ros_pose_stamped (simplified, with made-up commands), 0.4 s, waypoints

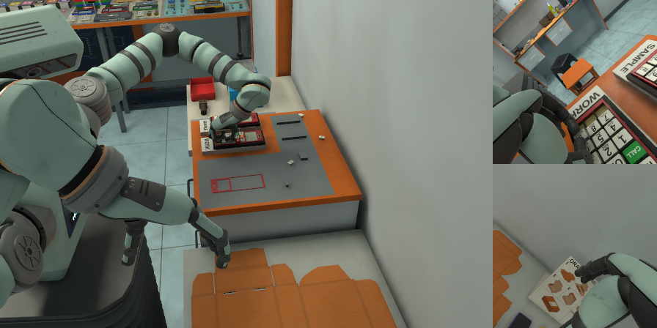R 364 -375 1307, 0 0 -100, 100 0 0, 81, tips 13 -10 103, 18 89 104, 3 90 105. L 377 370 949, -1 9 -100, 99 12 0, 2, tips 15 -27 91, 16 -47 92, 5 -37 58. Base. Camera 447 -695 1666, 0 80 -60, 100 -2 -4
right_pose: {position: {x: 0.3639, y: -0.3748, z: 1.3071}, orientation: {x: 0.706, y: 0.708, z: 0.000, w: 0.003}}
right_gripper: {position: 0.0806}
right_thumb: {thumb_x: 0.0126, thumb_y: -0.0103, thumb_z: 0.1033}
right_index: {index_x: 0.0178, index_y: 0.0890, index_z: 0.1043}
right_middle: {middle_x: 0.0034, middle_y: 0.0896, middle_z: 0.1053}
left_pose: {position: {x: 0.3770, y: 0.3696, z: 0.9491}, orientation: {x: -0.662, y: -0.748, z: -0.030, w: 0.036}}
left_gripper: {position: 0.0022}
left_thumb: {thumb_x: 0.0147, thumb_y: -0.0272, thumb_z: 0.0906}
left_index: {index_x: 0.0159, index_y: -0.0473, index_z: 0.0917}
left_middle: {middle_x: 0.0054, middle_y: -0.0368, middle_z: 0.0577}
base: {forward: 0.0000, left: 0.0000, turn_left: 0.000}

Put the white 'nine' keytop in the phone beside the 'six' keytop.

right_pose: {position: {x: 0.3639, y: -0.3749, z: 1.3072}, orientation: {x: 0.706, y: 0.708, z: 0.000, w: 0.002}}
left_pose: {position: {x: 0.3778, y: 0.3703, z: 0.9536}, orientation: {x: -0.665, y: -0.746, z: -0.031, w: 0.036}}
left_gripper: {position: 0.0054}
left_thumb: {thumb_x: 0.0149, thumb_y: -0.0245, thumb_z: 0.0910}
left_index: {index_x: 0.0158, index_y: -0.0497, index_z: 0.0921}
left_middle: {middle_x: 0.0053, middle_y: -0.0368, middle_z: 0.0584}
base: {forward: 0.0000, left: -0.0002, turn_left: 0.000}
